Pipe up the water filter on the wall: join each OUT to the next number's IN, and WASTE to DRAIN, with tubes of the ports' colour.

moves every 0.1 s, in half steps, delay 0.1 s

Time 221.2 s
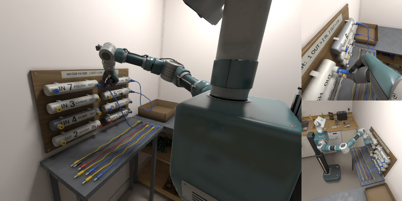C516 R434539453444582510553526580000t515538626i516554626m506544564r491540558l479540552e527513427

R487498501r499501499l500501499
R484498501
R484500501r499501499l500501499
R484500501r500502499
hold
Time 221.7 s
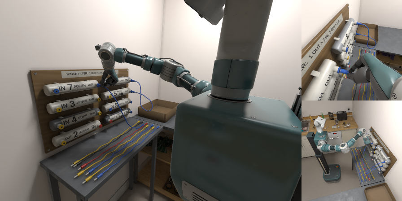C516 R434539453444583510553526580000t515538626i516554626m506545563r490542556l478541551e526513427

R487500501
hold
hold
R493500498e503494500
R496498496t502525489i504476489m500500502r500499502l500499501
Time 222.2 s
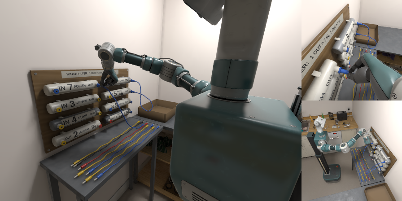C516 R433539454444582510553526580000t515538626i516554626m506545563r490543556l478542551e525513427

R499498496t500507496i501494497m500499507r500497503l501498505
R500496494t500492499i499509499m500500508r500498508
R510488490501498501500t499490499i498511499m500500506r500499505l501499507
R520480486501494501500t500489500i499512499r500500503
R527474485503488500500t500494500i499506500m500500502r500500502
